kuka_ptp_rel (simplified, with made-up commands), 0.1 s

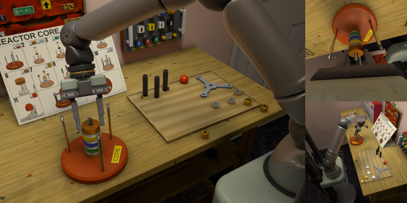R joints -33 38 13 82 16 77 52, 381 418 989, -46 11 -88, -24 -97 0, 48. Torso joints 501. Base. Camera -211 582 1479, 70 -42 -58, -51 -86 1

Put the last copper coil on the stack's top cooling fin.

GRIP(57.8)
